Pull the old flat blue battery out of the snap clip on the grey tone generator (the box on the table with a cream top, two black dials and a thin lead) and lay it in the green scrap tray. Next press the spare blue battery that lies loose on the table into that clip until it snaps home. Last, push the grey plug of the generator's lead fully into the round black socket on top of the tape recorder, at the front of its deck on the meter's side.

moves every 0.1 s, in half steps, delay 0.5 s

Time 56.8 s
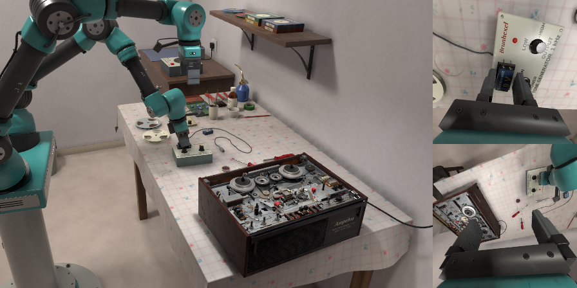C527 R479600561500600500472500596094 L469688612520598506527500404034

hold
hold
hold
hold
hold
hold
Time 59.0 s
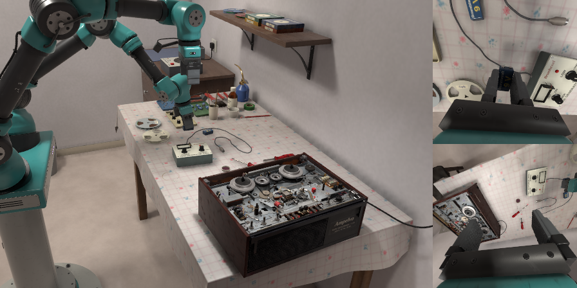C527 R479600561500600500472500596094 L472683646520598506530500405025

L510504604502498500500
L510504604502496500500
L508504604500496500500
L508504604500496500500
L510504604
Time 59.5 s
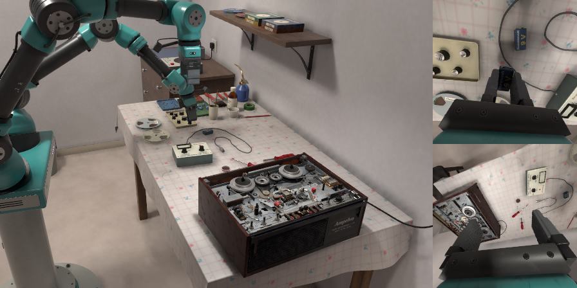C527 R479600561500600500472500596094 L475684674520598506532500405025

L510504602500498500500
L508504596500496500500
L508504586
L506504566
L503502544
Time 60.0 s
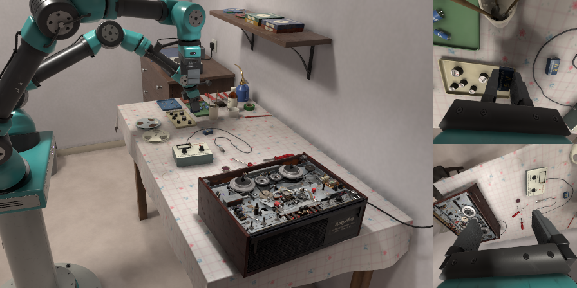C527 R479600561500600500472500596094 L478685703520598507535500406025

L501500522
hold
L502498500
hold
hold
